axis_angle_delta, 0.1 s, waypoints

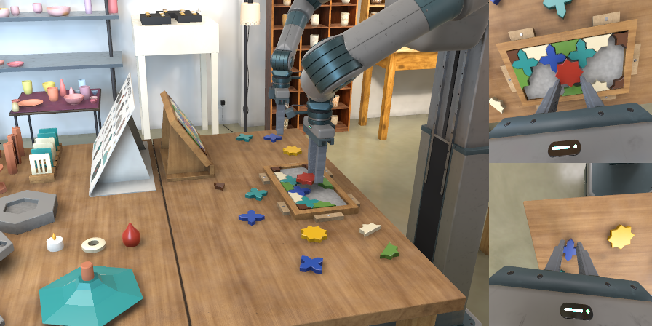R 331 -432 40, 0 0 -100, 21 98 0, 31. L 358 9 52, 0 0 -100, -1 -100 0, 49. Base. Camera 893 1299 683, -22 -89 -40, -97 24 1

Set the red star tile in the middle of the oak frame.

right position: 0.0 0.1 -1.1; rotation: 0.55 0.00 0.84 0.6
left position: 0.0 0.0 -0.7; rotation: -0.23 -0.97 0.05 0.1; gripper: 3.9
base: 0.0 -0.1 0.0
